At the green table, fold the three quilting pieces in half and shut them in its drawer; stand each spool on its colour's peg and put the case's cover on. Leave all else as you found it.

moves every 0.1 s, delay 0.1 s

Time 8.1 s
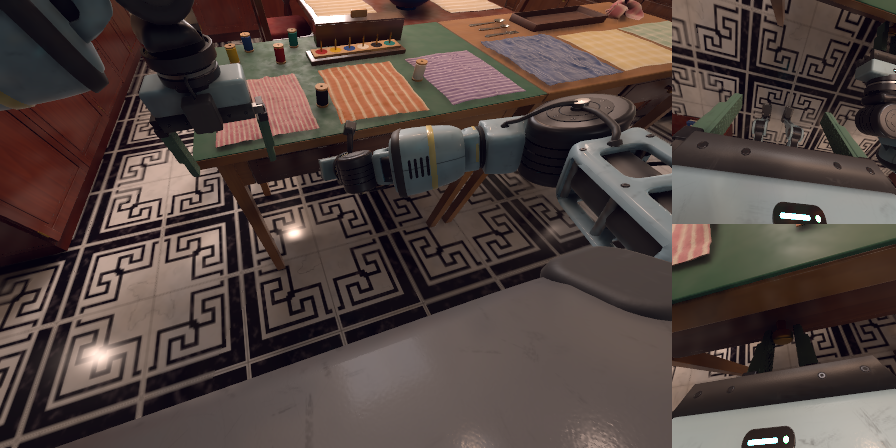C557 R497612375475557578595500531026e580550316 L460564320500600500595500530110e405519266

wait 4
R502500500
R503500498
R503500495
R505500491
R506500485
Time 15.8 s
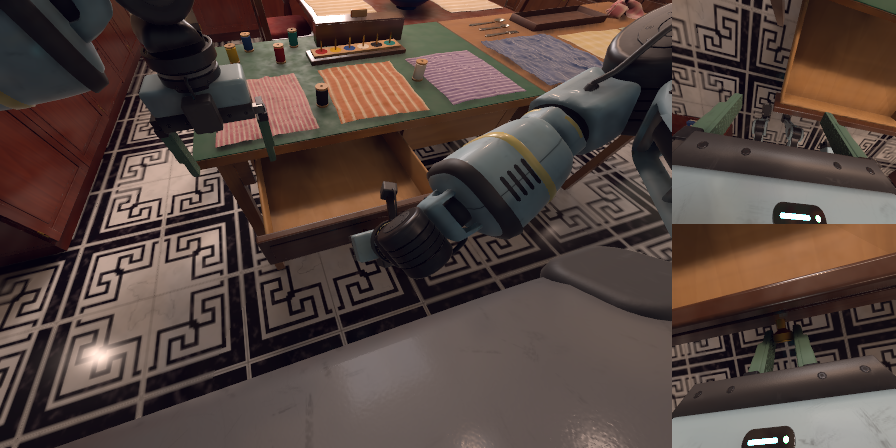C557 R518612311485586548595499531026e586527315 L460564320500600500595500530110e405519266

R503502488
R502502490496500499500
hold
hold
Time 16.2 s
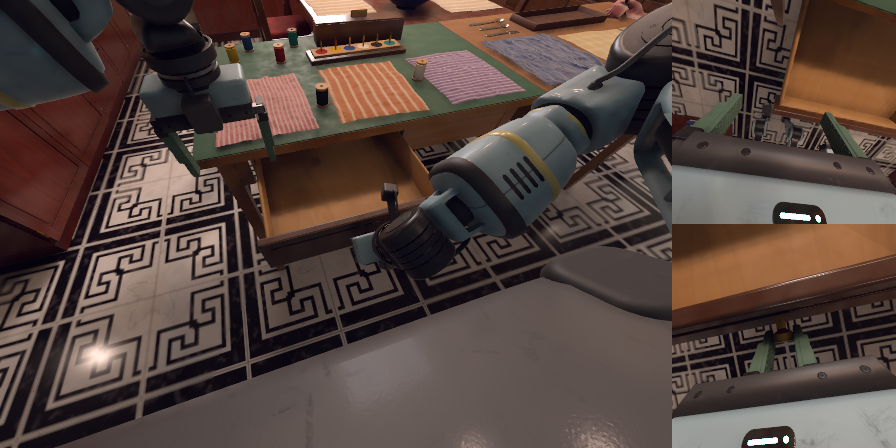C557 R519612309486588546595499531026e587527315 L460564320500600500595500530110e405519266

R500500499500500500500
hold
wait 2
R500500500
hold
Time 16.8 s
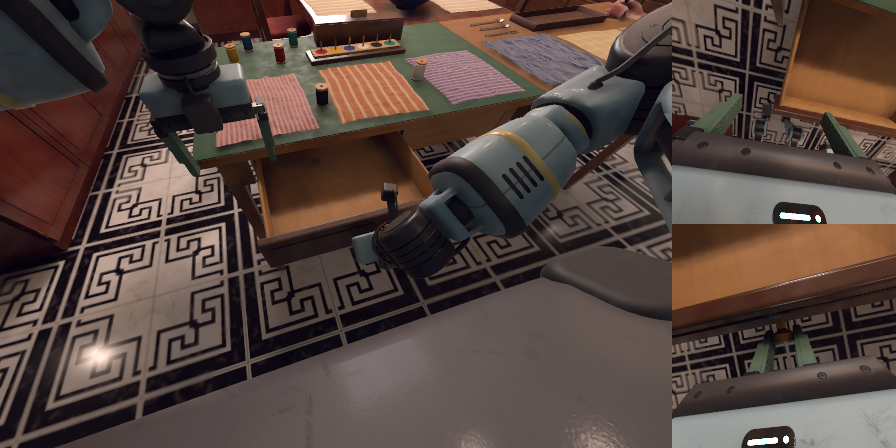C557 R519612309486588546595499531025e587527315 L460564320500600500595500530110e405519266

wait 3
R500501498
R501502495499500500500
R501502494498499499500
R501502493
R501500493498499500516
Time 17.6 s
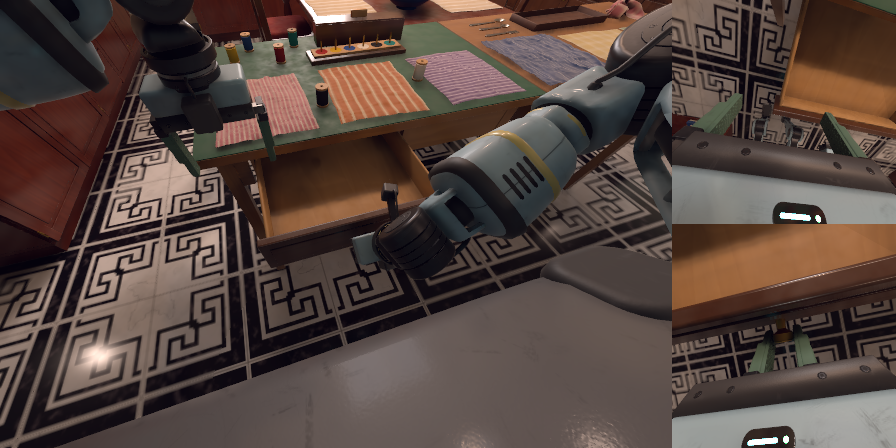C557 R519612309486588546595499531025e587527315 L460564320500600500595500530110e405519266

R501497492
R501487495497501499519
R501478498492502497500
R501469498488502497503
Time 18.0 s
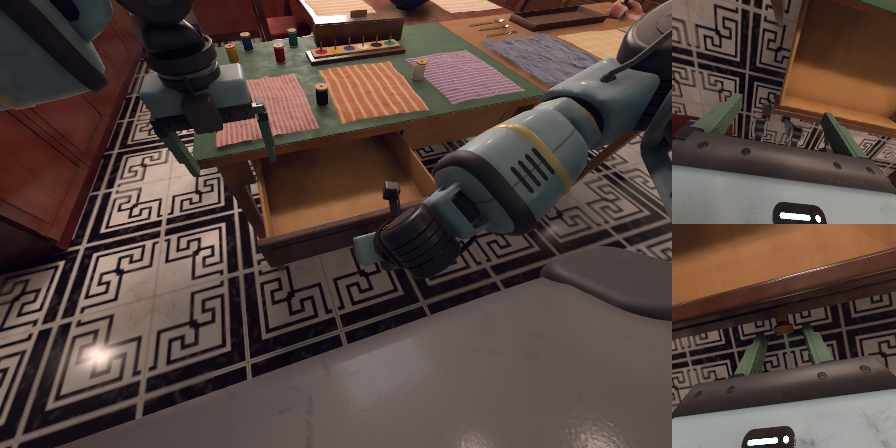C557 R520609307487590542595500530050e587526315 L460564320500600500595500530110e405519266

R500463498487503497500
R499461499486503497500 L500500500500501500500
R498462502486504497500e511483491 L499500501500502500500
R496466506488508497500e505492496 L496500503500505500495
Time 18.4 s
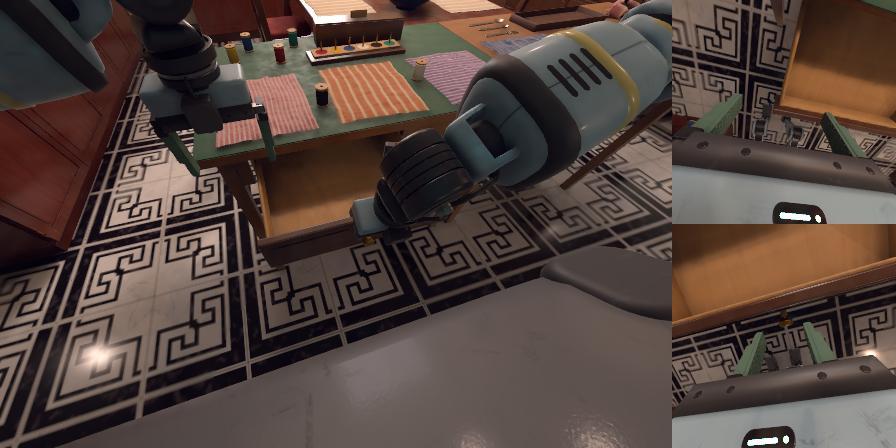C557 R520595306492596527596500527053e593514311 L460564320500600500595500530110e405519266

R494471510491512498500e497492498 L493500506500511500500
R493476513493515499503 L491500507500515500496
R492478516494516500500 L491500507500516500500
R490478520495516500500e490499503 L491500509500516500496
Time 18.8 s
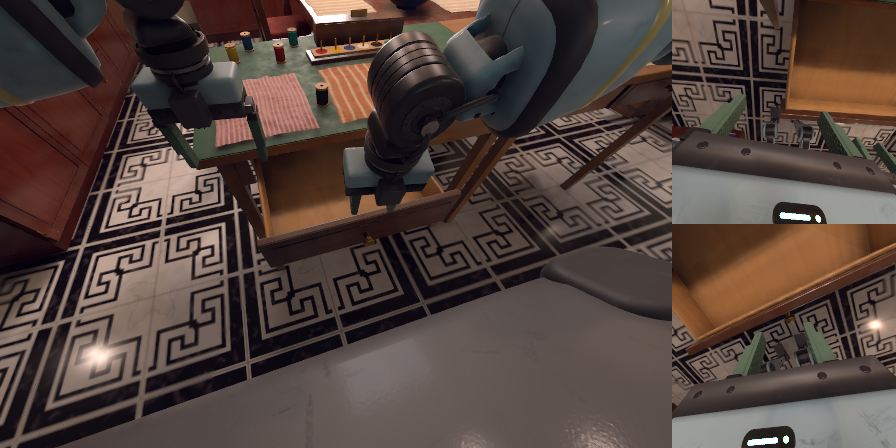C557 R517581311498599512600501508056e593510309 L457564322500600500599500513101e405520266

R487478524495516499500 L490501511500516500500
R486481525495516499500 L489501513500516500496
R487487523496516500500 L490501512500516500500
R489492520497516501500 L492500510500516500495
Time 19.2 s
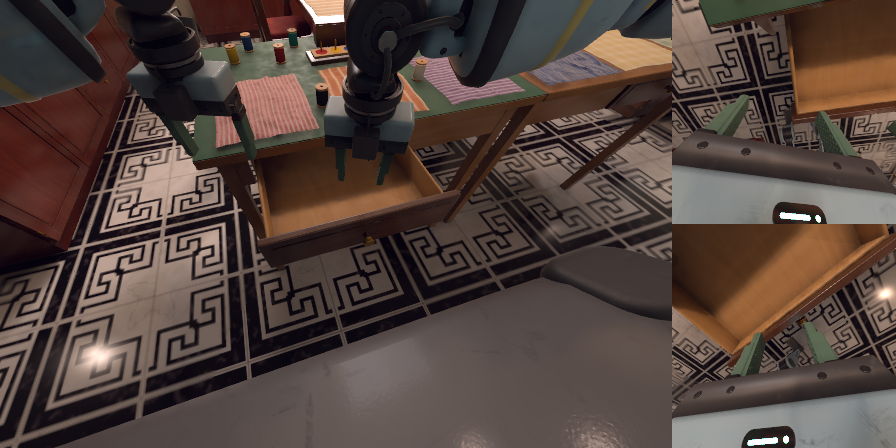C557 R511572321501600505599499484056e588509311 L452564327500600500599500489093e405522267

R491496517499516500500 L494501509500516500500
R491498516500515500500 L494501509501517500496
R490499517500515500500 L494501509501517501500
R488499520499516501500e484498502 L495500509500516501495e505498502
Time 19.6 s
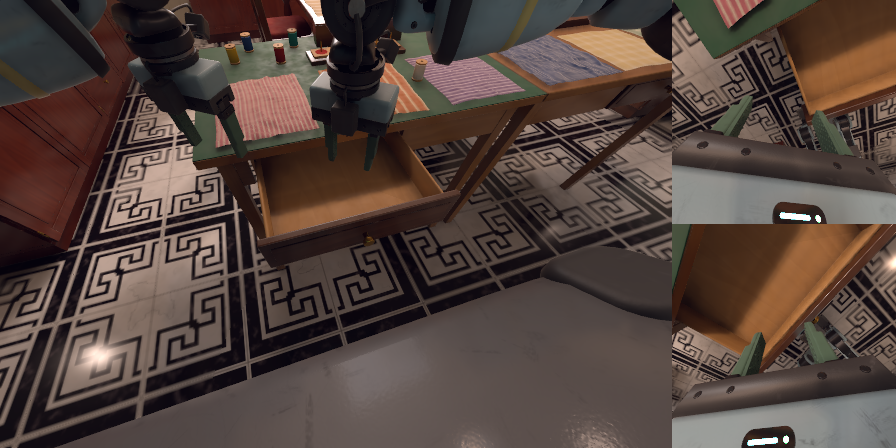C557 R507570329502600502592499461056e582509312 L449565331500600500593500464084e406523268

R488499522499516501500 L495501509500516500500e505499503
R488498522500516500500 L494501510500517500496e504500501
R487498521500516500500 L493501511500517500500
R487498522500516501500 L493500512500517500495
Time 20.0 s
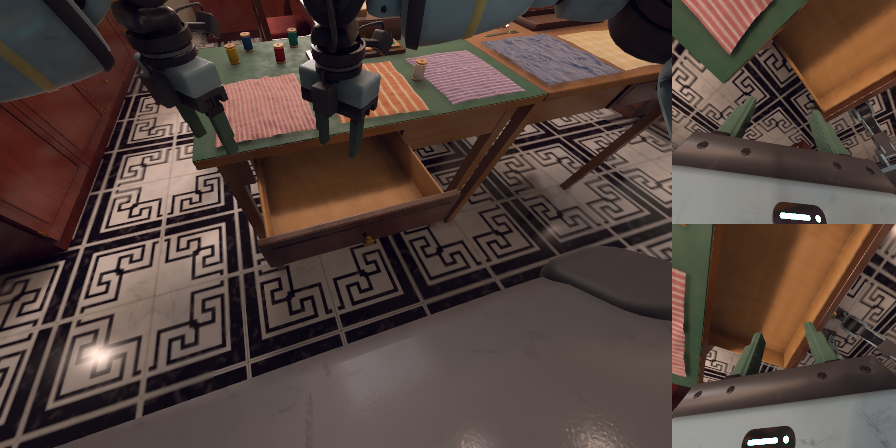C557 R501570338502600501580499440056e574509313 L447565335500600500582500442075e408523269

R488500522500516500500 L493502512500517500500
R488499522500515500500 L493501512501516500496
R487499522500515500500 L493501511501516500500
R487499522500516501500 L493501511500517500495
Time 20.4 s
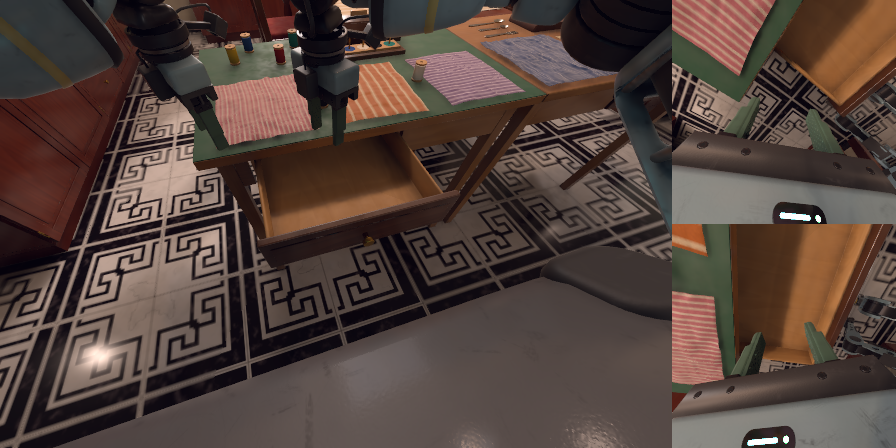C557 R496569348502600500564499423056e565510314 L444566340500600500565500424066e411524271

R488499522499516501500 L493501512500517500500
R489499521499515500500 L493501511500516500497
R488499519500514500500 L494501510500514501500
R490499516500512500500 L495501509500512501500
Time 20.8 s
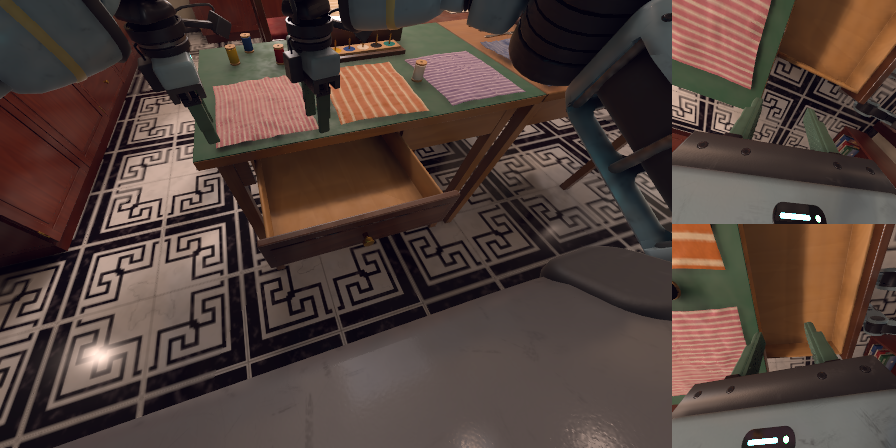C557 R490569357501600498544498410056e554513314 L441566345500600500544500410058e416525273

R493499513500509500500 L497501507500510500500
R495500509500506500500 L497500505501507500497
R496500506501504500500 L498500503501505500500
hold
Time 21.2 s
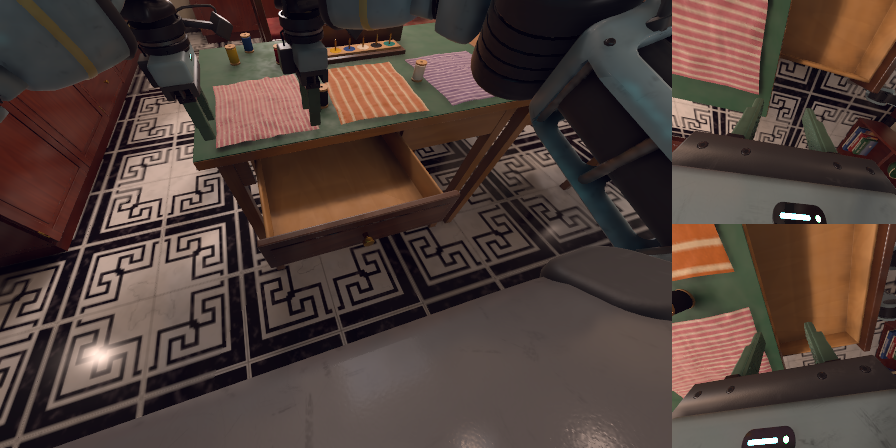C557 R487569362501600498533498406056e546516313 L440567348500600500532500405055e419525274

R500500501500501500500 L500500501
hold
hold
hold
B503500500
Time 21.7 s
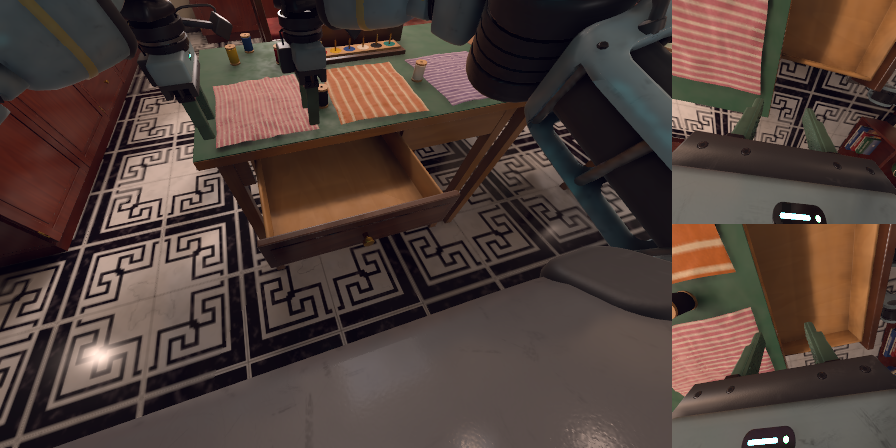C557 R487569362501600498531498405056e544516313 L439567348500600500530500405055e420525274

B513500500
B528500499
R499502503 B542499499
B552499499
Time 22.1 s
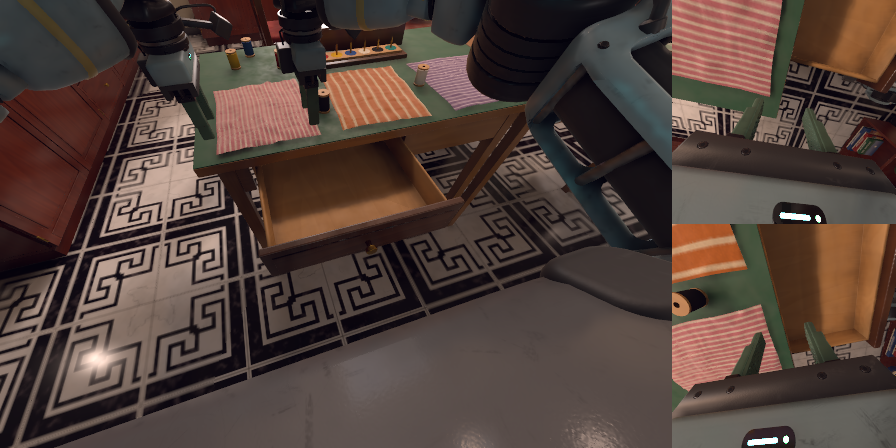C557 R487568363501600499531499405056e545517311 L439566349500600501530501405055e420525273

B558499499
B559500499
B557500499
B551500499
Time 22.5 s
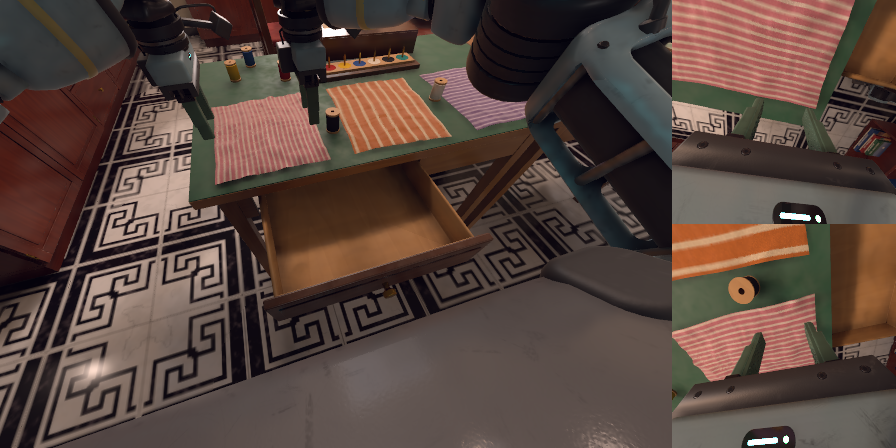C557 R487568362501600498531498405056e545516309 L439567348500600500531500405055e421525271

B541499500
B528499500
B513500500
hold
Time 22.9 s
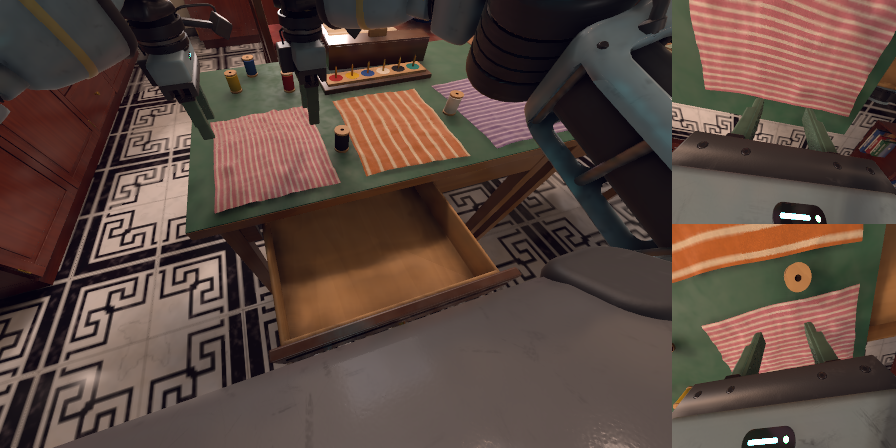C557 R487569362501600498531498405056e545516311 L439567348500600500530500405055e420525273

hold
hold
hold
hold
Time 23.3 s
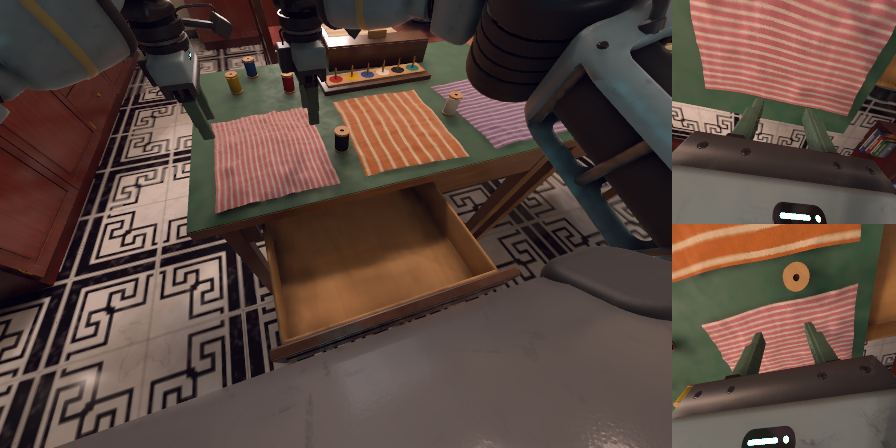C557 R487568362501600498531498405056e544516313 L439566348500600500530500405055e420525275

hold
R500501500 L500501500
R499503501 L500504500
R499507502 L500508500
R498510502501500500500 L500511500
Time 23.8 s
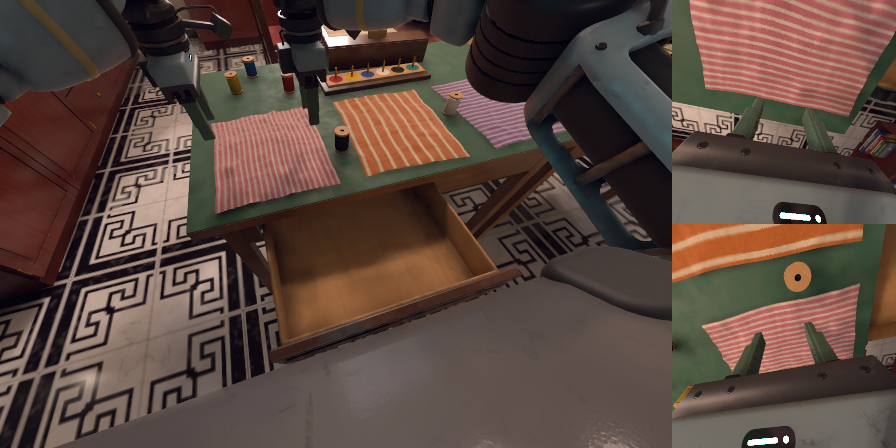C557 R487569363501600498531498405056e544517313 L439567348500600500530500405055e419525274

R498513502 L500515501
R498516503 L500518501
R497518504501500501500 L500521501
R497519503 L500521500
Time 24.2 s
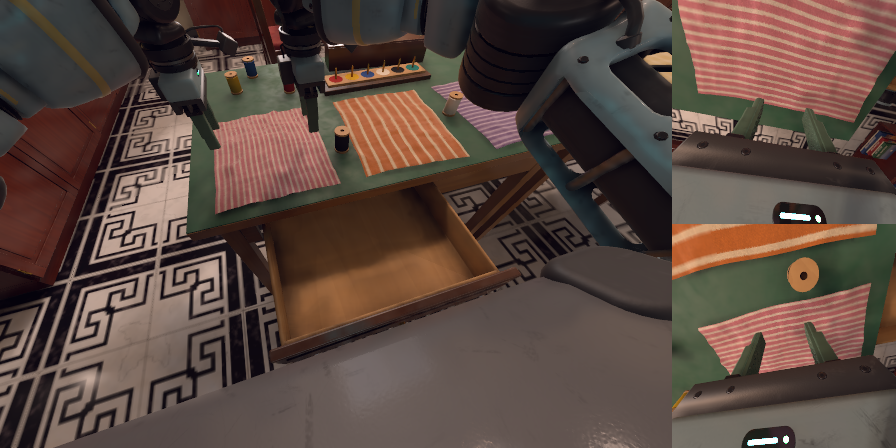C557 R486574364501600499531499405056e543520313 L439573349500600500531500405055e418529275

R498517502 L500520500
R499515502 L499517500
R500513501 L499514500
R500511500 L500510500
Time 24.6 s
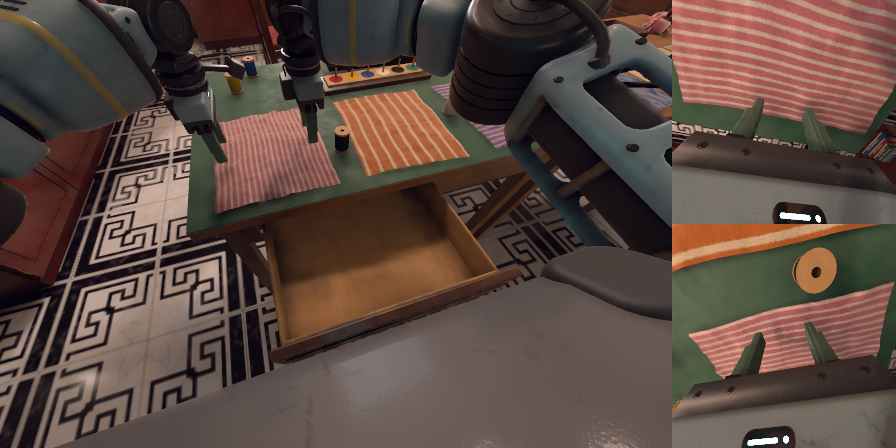C557 R485581365500600500531500405056e543524314 L439581349500600500530500405055e417533275

R500507500 L500507500
R500505500 L500504500
L500502500
hold
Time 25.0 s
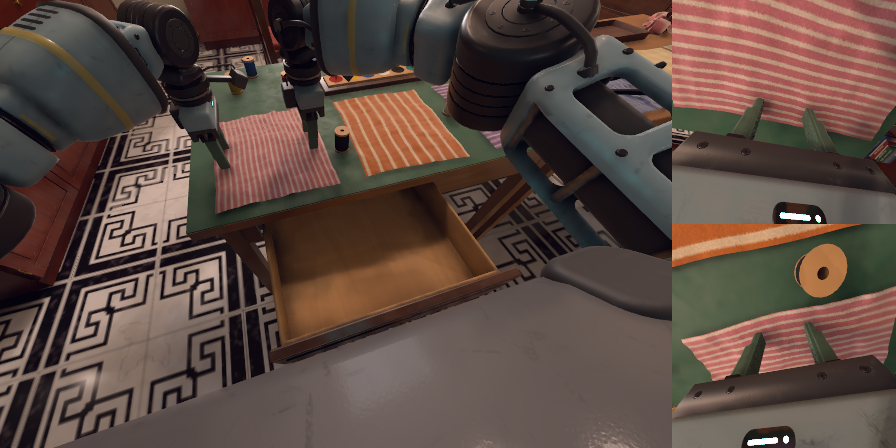C557 R485585365500600500531500405056e543525314 L439585349500600500531500405055e417535274

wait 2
R500500500 L500500500
R500502500 L500502500
R500503500 L500503500
R500504500 L500504500
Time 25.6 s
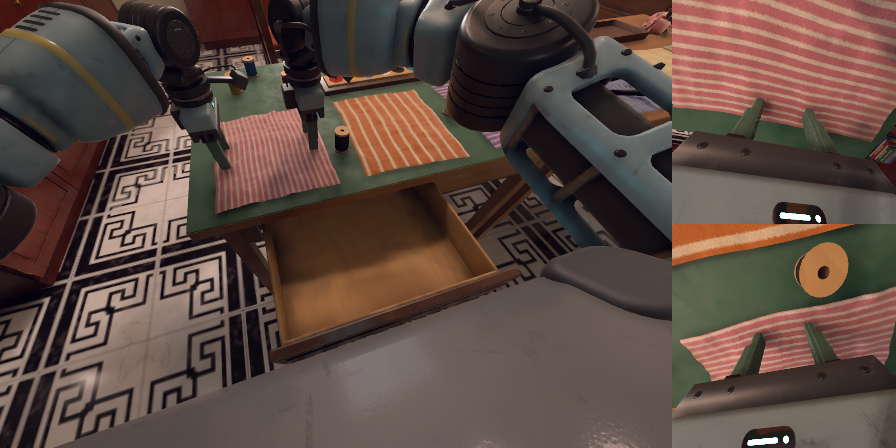C557 R485586365500600500531500405056e543526314 L439586349500600500531500405055e417536275

R500503500 L500503500
R500503500 L500503500
R500503500 L499503500
R500503500 L499504500
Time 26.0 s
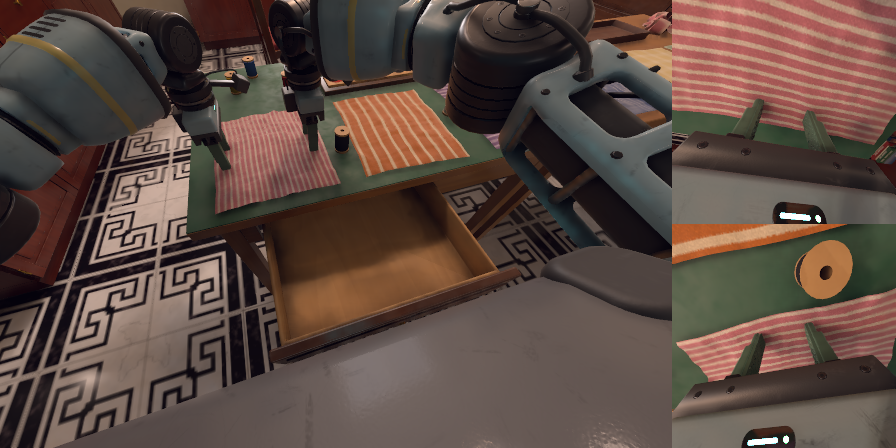C557 R485587365500600500531500405056e543526314 L439587349500600500531500405055e417536274

R500504500500500500497
hold
R500504501500500500493 L500504500499500500491
hold
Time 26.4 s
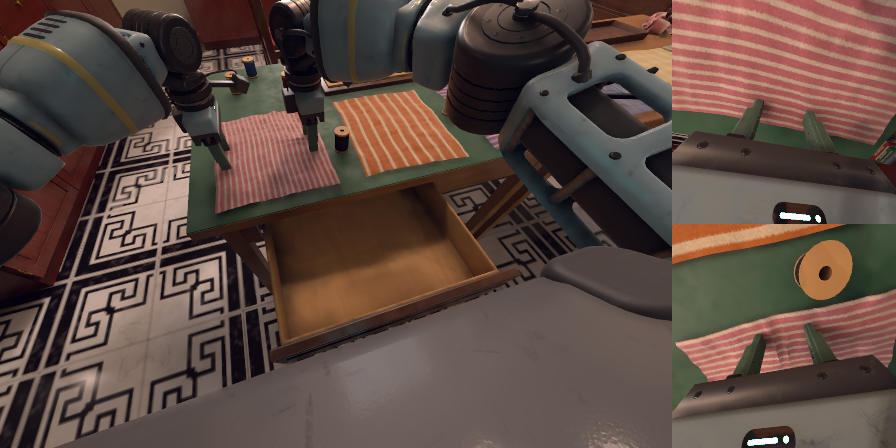C557 R485588365500600500531500405053e543527315 L439587349500600501531500405055e417537275

L499505500500500501500
L499504500
R500504501500500500494 L499504500500500500495
hold
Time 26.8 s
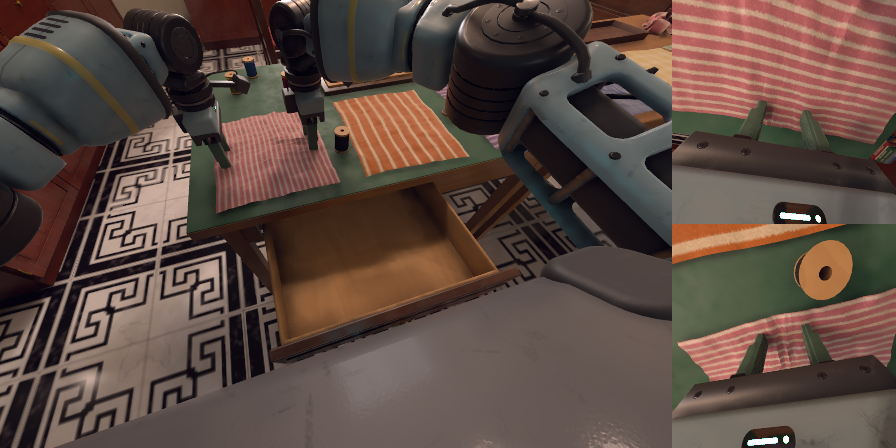C557 R485588365500600500531500405047e543527315 L439587349500600500531500405046e417536275

hold
hold
R500503501500500499492 L499504501500500500492
hold
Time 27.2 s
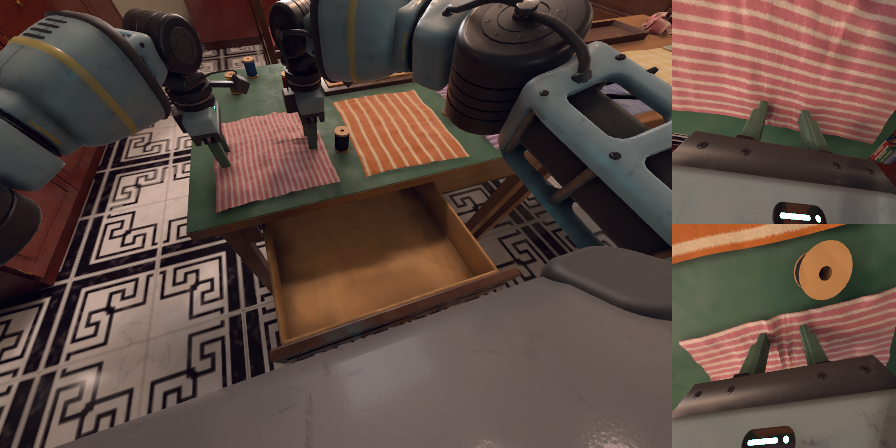C557 R485587365500600500531500405036e543527315 L439587349500600500531500405036e417537275

R500504501500500500500
hold
R500504500500500500495 L499505501500500501495
hold
